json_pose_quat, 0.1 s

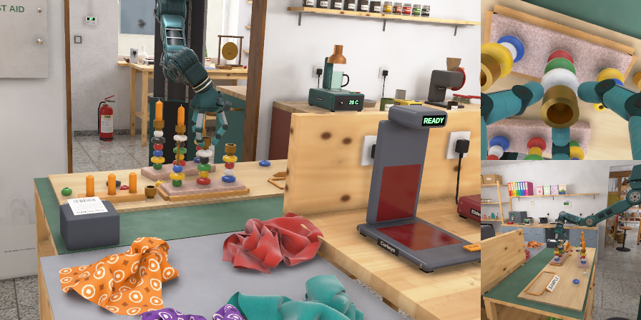R 592 227 176, 0 -1 -100, 30 -95 1, 38, tips 0 -27 152, 23 14 153, -24 14 153. Base. Camera 2102 446 525, -96 -7 -26, -9 99 6
{"arm": {"position": [0.592, 0.227, 0.176], "rotation": [0.004, 0.988, 0.153, -0.001], "gripper": 0.038, "thumb": [0.000, -0.027, 0.152], "index": [0.023, 0.014, 0.153], "middle": [-0.024, 0.014, 0.153]}, "base": [0.000, 0.000, 0.000]}

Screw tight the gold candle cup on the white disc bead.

{"arm": {"position": [0.593, 0.228, 0.177], "rotation": [0.004, 0.948, 0.318, 0.000], "gripper": 0.017, "thumb": [0.000, -0.022, 0.153], "index": [0.018, 0.011, 0.153], "middle": [-0.018, 0.011, 0.153]}}
